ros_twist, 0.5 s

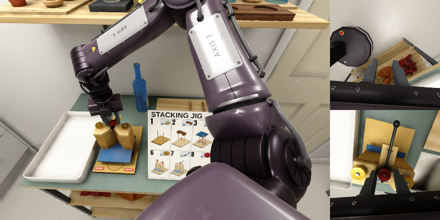R 523 -216 1040, 0 0 -100, -56 -83 0, 34. L 410 250 1031, 0 -1 -100, 100 0 0, 30. Base. Head -49 46. Camera 109 -60 1513, 45 -52 -72, -75 -66 0

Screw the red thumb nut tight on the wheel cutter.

right_twist: {linear: {x: 0.000, y: 0.001, z: 0.001}, angular: {x: 0.00, y: 0.00, z: -0.05}}
right_gripper: {position: 0.014}
left_twist: {linear: {x: 0.000, y: 0.000, z: 0.000}, angular: {x: 0.00, y: 0.00, z: 0.00}}
left_gripper: {position: 0.030}
cmd_vel: {linear: {x: 0.000, y: 0.000}, angular: {z: 0.000}}
head: {pan: 0.00, tilt: 0.00}
